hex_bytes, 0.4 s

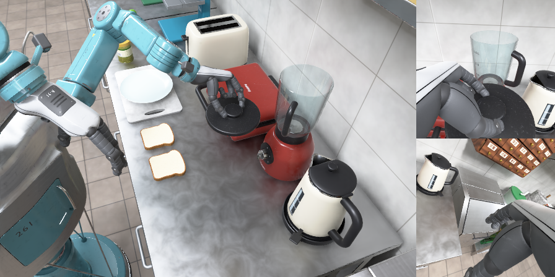R -197 423 345, 0 100 0, 91 0 -43, 96, tips 15 -12 123, 21 106 124, 4 106 125. L 67 580 625, 43 74 -52, -77 0 -63, 29, tips 14 -17 124, 16 -76 125, 6 -45 63. Camera 882, 0 75 67, 100 0 0

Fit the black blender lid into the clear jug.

800800800800800800000800800800800800800800800800B526D353F84E80F7ADDC48138017FD800800800800800800
